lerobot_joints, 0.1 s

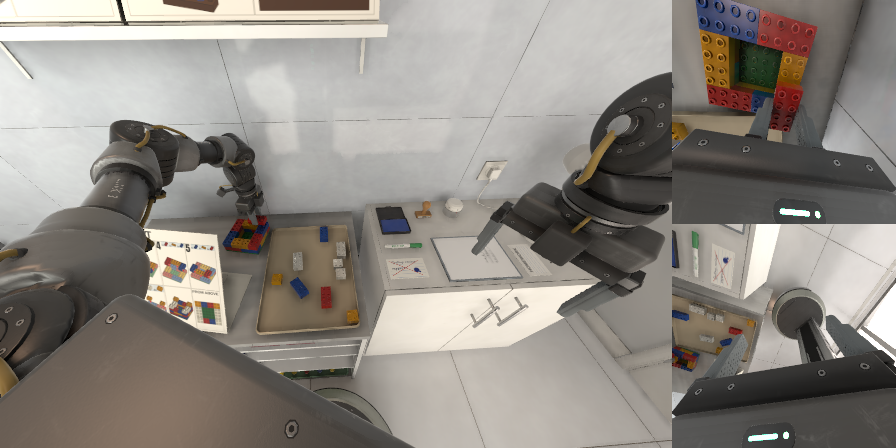R joints 135 24 -102 128 -68 36 -133, 381 -145 404, 0 0 -100, -51 -86 0, 110. L joints 91 48 -123 61 -61 16 32, 559 545 77, 0 0 -100, 97 26 0, 30. Torso joints 750. Base. Camera 124 32 686, 63 27 -73, 39 -92 0
{"right_j1.pos": 135.5, "right_j2.pos": 24.1, "right_j3.pos": -102.5, "right_j4.pos": 128.2, "right_j5.pos": -68.2, "right_j6.pos": 36.5, "right_j7.pos": -133.0, "right_grip.pos": 100, "left_j1.pos": 90.7, "left_j2.pos": 48.3, "left_j3.pos": -123.3, "left_j4.pos": 60.9, "left_j5.pos": -60.7, "left_j6.pos": 15.8, "left_j7.pos": 31.5, "left_grip.pos": 28, "t1.pos": 749.7, "forward.pos": 0.0, "left.pos": 0.0, "turn_left.pos": 0.0}

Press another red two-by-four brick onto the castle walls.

{"right_j1.pos": 135.4, "right_j2.pos": 24.1, "right_j3.pos": -102.5, "right_j4.pos": 128.1, "right_j5.pos": -68.2, "right_j6.pos": 36.5, "right_j7.pos": -133.1, "right_grip.pos": 100, "left_j1.pos": 89.9, "left_j2.pos": 48.0, "left_j3.pos": -123.3, "left_j4.pos": 60.1, "left_j5.pos": -60.3, "left_j6.pos": 15.9, "left_j7.pos": 31.4, "left_grip.pos": 19, "t1.pos": 749.7, "forward.pos": 0.0, "left.pos": 0.0, "turn_left.pos": 0.0}
